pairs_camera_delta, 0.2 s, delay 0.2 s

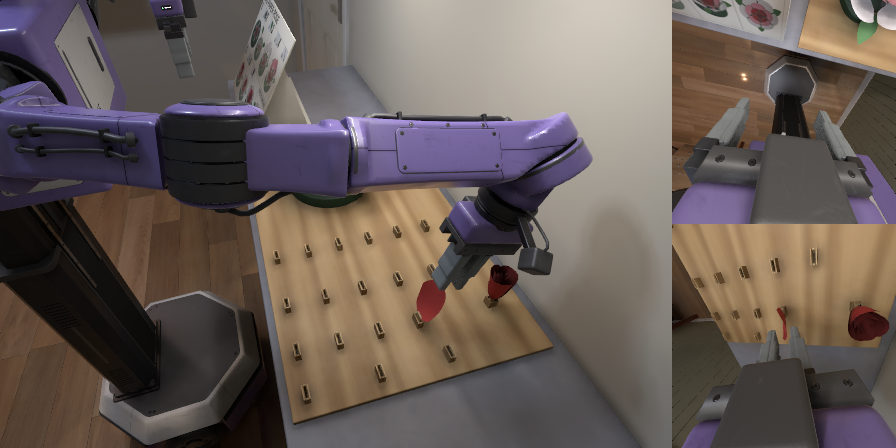R 163 76 538, -29 73 63, 92 3 39, 19. L -304 -328 755, 1 71 71, 30 67 -68, 94. Base. Camera 557, -1 -71 -71

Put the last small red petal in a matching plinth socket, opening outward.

R: position x=-4 y=+11 z=+10 rotation rx=-0.3 ry=+0.5 rz=-0.5 | L: position x=-1 y=+0 z=+0
